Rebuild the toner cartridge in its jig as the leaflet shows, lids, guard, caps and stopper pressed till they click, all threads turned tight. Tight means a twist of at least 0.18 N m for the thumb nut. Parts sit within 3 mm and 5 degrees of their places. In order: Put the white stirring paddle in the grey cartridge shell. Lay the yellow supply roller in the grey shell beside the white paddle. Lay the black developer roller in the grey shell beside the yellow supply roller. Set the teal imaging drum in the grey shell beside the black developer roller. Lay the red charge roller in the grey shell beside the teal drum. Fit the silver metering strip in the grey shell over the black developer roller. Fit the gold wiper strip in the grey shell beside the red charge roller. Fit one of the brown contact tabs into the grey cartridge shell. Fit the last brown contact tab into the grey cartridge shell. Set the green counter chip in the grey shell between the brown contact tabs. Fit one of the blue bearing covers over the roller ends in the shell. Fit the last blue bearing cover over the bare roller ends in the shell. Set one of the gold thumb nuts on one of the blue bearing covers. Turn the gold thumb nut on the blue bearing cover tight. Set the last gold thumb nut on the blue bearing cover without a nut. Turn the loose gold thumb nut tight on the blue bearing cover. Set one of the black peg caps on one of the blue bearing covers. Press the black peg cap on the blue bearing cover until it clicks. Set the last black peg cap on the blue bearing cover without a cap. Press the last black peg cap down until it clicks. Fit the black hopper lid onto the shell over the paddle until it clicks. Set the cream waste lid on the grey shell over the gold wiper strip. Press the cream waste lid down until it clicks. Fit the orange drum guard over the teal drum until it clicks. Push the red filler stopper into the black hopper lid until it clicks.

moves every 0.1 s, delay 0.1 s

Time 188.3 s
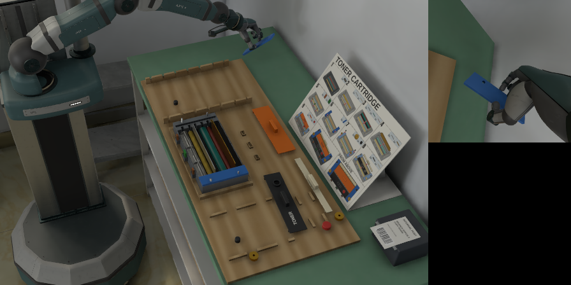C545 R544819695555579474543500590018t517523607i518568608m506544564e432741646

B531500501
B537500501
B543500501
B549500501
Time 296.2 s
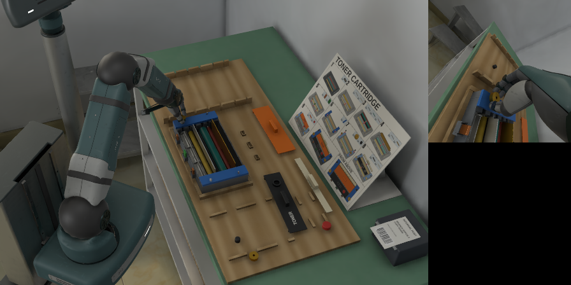C545 R475829608528596501496500600018t515530624i524563625m507562625e447714520

R502500500500512509500
R502500500501512509500
R502500499501513509500
R502500499502513509500
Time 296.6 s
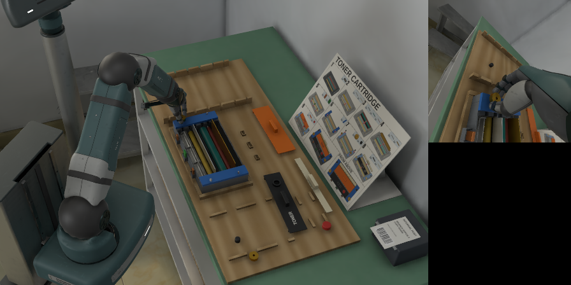C545 R475829608515599498512500599017t515529624i524561625m507562625e448714520

R503500499502513509500
R503500499502514509500
R503500499503514509500
R503500498504514509500t508528489i498489496m498483493
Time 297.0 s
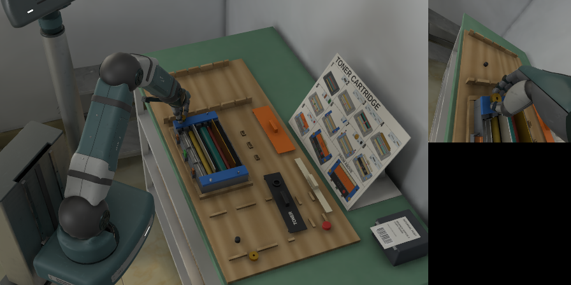C545 R475829608500600500533500594017t512530624i524560625m508564625e449714520

R503500498504513509500
R503500498504513508500
R503500497504513508500t511528489m498483492
R503500497505513508500
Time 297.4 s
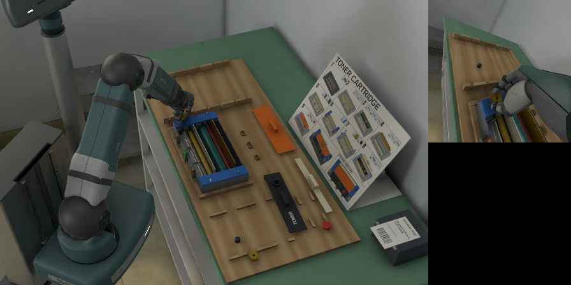C545 R475829608488599507551500586016t511531624i525560625m507564626e449714520

R503500498506513508500
R502500498505512507500t512527489i496488495m499483492
R502500498503507505500
hold
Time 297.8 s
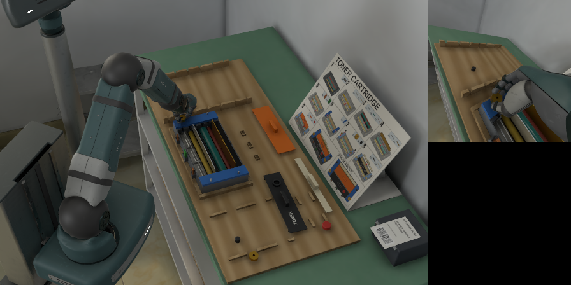C545 R475829608480596517564500577016t511531623i525560625m507564625e450714519

Rt514527489
hold
Rt511521493i497490496m499486494
Rt504507499i499497499m500495499
Rt500499500i500501500m500501500
Rt500497500i500503500m500503500
Rt500496500i500504500m500505500
Rt503490500i500511500m500510500
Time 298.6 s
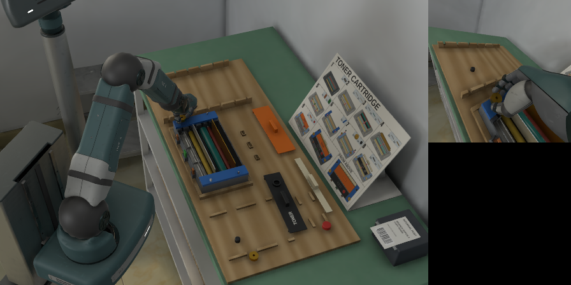C545 R476829607479596518565500576021t510529624i526564625m507566625e450714519

Rt504492501i500512500m500511500
Ri498507500m500510500
Ri498501500
Rt501500500m499503500
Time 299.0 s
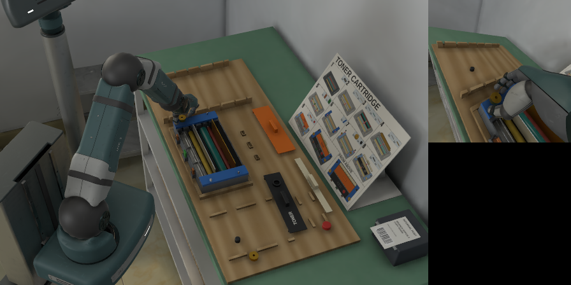C545 R476829607479596518565500576040t514520624i525575625m507577625e450714519

Rm499501500
Ri500499500m499499500
hold
Rm500498501
Rm501497501
R500500500500499500500t501501500i500499500m501496500
R500500501498495497500t501500500m500498500
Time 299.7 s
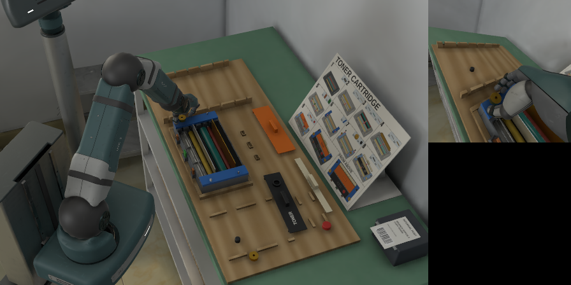C545 R476829607479596518565500576040t515520624i524573625m506578625e450714519

R499500501496491494500t501505499i500497499m500498499
R499500501495489493500t501511498i500494499m500496499
R499499501495488493500t501515497i499493499m500494498
R498500501495487492500t499496501i500503501m500499501
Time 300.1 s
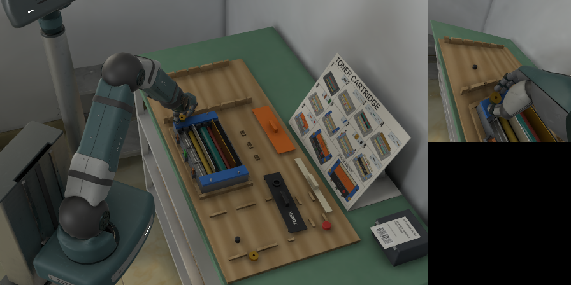C545 R476829607485598511556500583031t516525624i524570625m506574625e450714519

R498499502495487492500t499491502m500501501
R498499502496487492500t499490501
R498500501497487492500t500496500
R498500500497487491500t500499500
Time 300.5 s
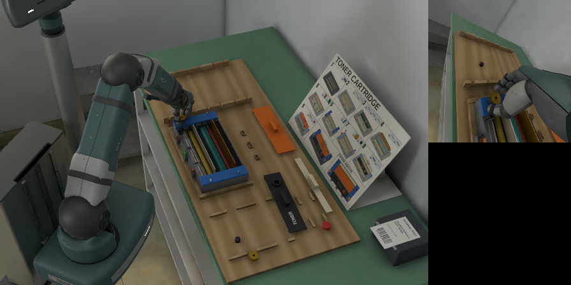C545 R476829608494600503542500591034t515523624i524572626m506572625e449714520

R498500500497487491500t500501500
R498499500498487491500
R498500500498487491500
R498500500498487491500
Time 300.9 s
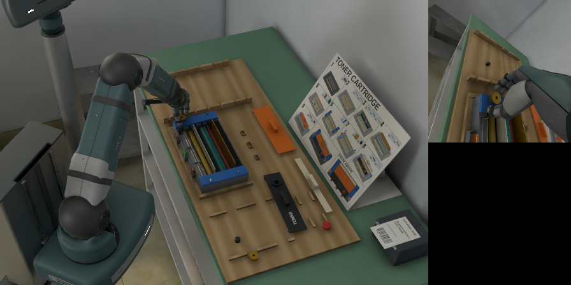C545 R476829608509600498521500598037t515521624i524572626m506572625e448714520

R498500500499488491500
R498500500500488491500
R498500499500489491500
R499500499500493495500
